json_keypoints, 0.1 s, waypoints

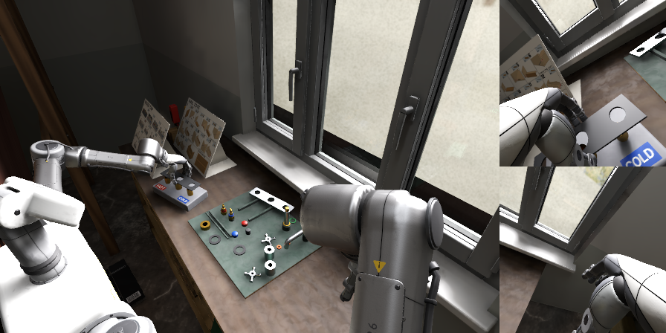R 454 -480 1224, 0 1 -100, 88 -48 0, 104, tips 9 -10 133, 25 112 135, 7 113 135, -11 113 131. L 603 456 885, 0 0 -100, -99 -11 0, 53, tips 13 -15 134, 25 -84 135, 6 -85 135, -11 -84 131. Base. Camera 101 -566 1690, 55 61 -57, 71 -70 -5
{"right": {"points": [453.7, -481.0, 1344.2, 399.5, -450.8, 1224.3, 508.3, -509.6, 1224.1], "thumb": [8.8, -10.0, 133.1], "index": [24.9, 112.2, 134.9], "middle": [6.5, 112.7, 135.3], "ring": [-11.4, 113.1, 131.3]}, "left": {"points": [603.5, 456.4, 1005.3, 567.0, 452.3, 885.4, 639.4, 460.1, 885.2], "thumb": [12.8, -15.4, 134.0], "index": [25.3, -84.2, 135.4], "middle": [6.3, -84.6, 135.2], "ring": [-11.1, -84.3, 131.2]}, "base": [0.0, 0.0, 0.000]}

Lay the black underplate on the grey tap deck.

{"right": {"points": [454.3, -481.1, 1344.2, 399.6, -451.1, 1224.5, 508.8, -509.4, 1223.9]}, "left": {"points": [596.8, 473.2, 995.0, 567.6, 469.7, 875.1, 625.8, 476.8, 875.0], "thumb": [12.8, -35.4, 131.0], "index": [23.6, -73.3, 133.2], "middle": [6.6, -77.6, 133.3], "ring": [-11.1, -80.8, 130.5]}, "base": [0.1, 0.2, 0.000]}
